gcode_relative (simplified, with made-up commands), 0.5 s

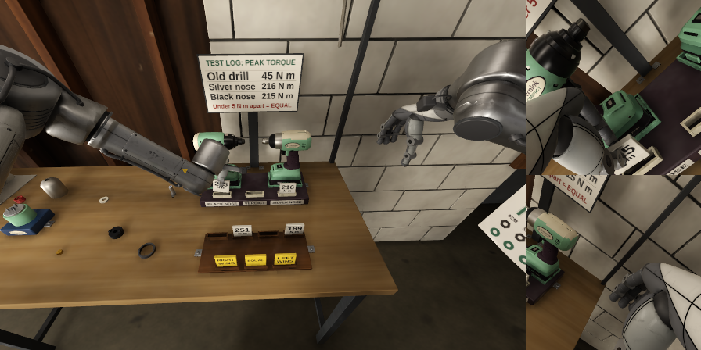R 569 -357 1242, 0 1 -100, 100 0 0, 82, tips 11 2 134, 25 100 136, 7 100 136, -11 100 131. L 695 126 1030, 5 16 -99, -100 1 -5, 0, tips 17 -40 134, 18 -57 135, 7 -49 68, -11 -46 60. Base. Camera 141 -5 1536, 76 -3 -65, -4 -100 0

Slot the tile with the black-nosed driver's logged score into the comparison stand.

T1 G91 G1 X0.0 Y0.0 Z0.0 A0.0 B0.0 C0.0 S81.5
T2 G91 G1 X0.5 Y0.0 Z-8.0 A0.1 B1.1 C0.8 S0.0
T2 M100 (thumb) -1.2 0.6 0.9
